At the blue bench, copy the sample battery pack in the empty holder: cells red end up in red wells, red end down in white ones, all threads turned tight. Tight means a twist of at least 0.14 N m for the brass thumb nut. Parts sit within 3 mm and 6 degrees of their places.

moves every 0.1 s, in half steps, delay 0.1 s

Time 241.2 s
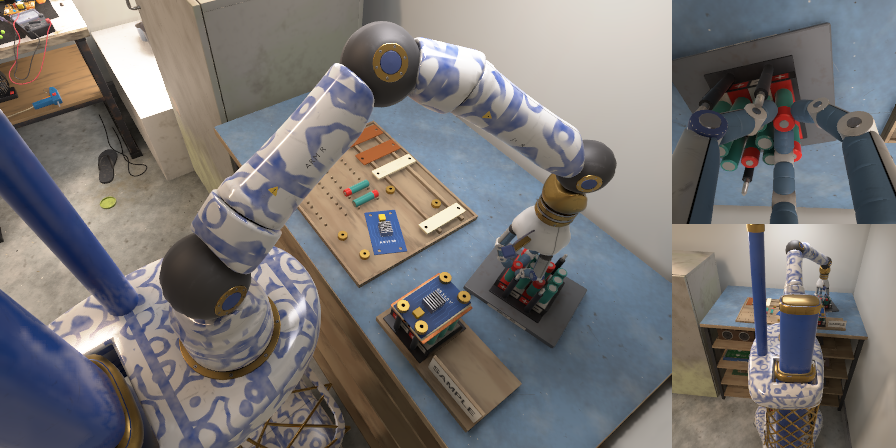C552 R589665354499600499489501599015t500485647i513508647m486508646e514570365

Rt500498500i501501500m499501500
Rt500497500i502501500m498501500
hold
Ri502501500
Rt500499500
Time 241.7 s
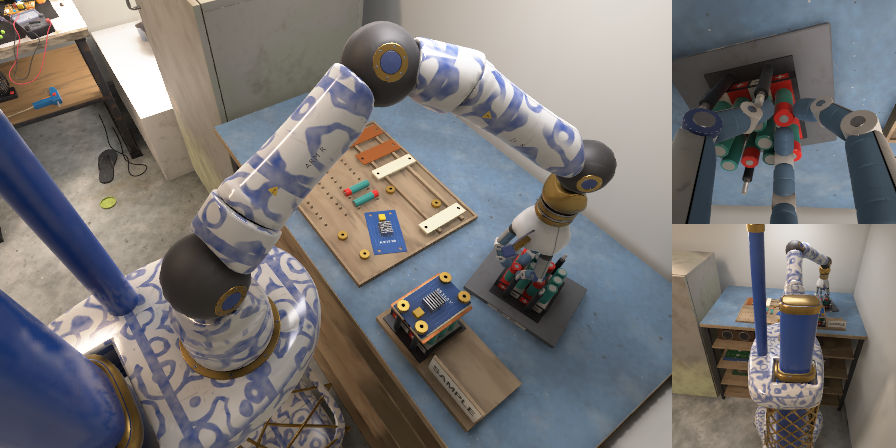C552 R589665354500600499489501599021t500481647i515509647m484509647e514570365

hold
R500494500t500497500i502501500m499501500
R499470499t500495500i503502500m497502500
R492448506t500496500
R467456532500494500500t500499500
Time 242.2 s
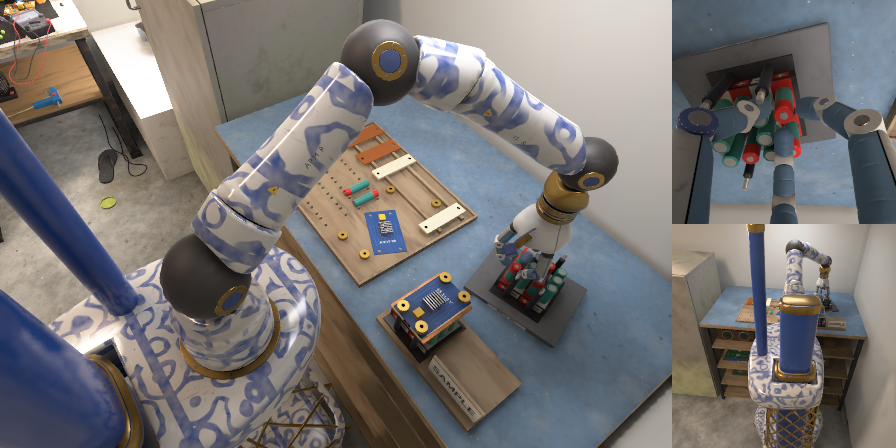C552 R588662354499600499489501599026t500478647i518510647m482510647e513569365

R440474556500488500500e441464521
R425488569500486500500e432466526
R419496572500484500500e432470524
R419500572501484501500e435474518
R419500572500486503500
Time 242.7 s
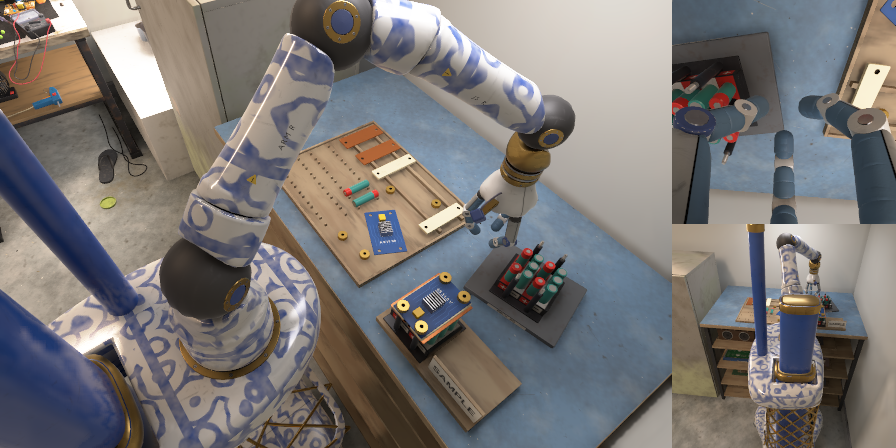C552 R575655366500600499481501598029t500477646i519512647m480511647e498559369

R420498573499486501500
R419498575500486500500
R419500572501486501500e444486509
R420500570500484503500e445490511
R422500572500484503500e449492509
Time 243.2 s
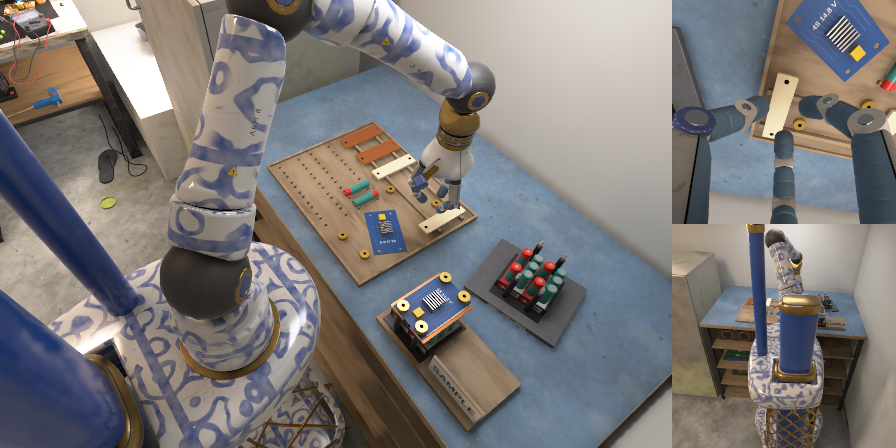C552 R551655389501600500466501594029t500477646i519512647m480511647e481554372

R420498573501486501500e452494506
R420498573501486501500e453496505
R419500572500484500500e456500508
R422508572500484500500e459504510
R426518568501486501500e466512517
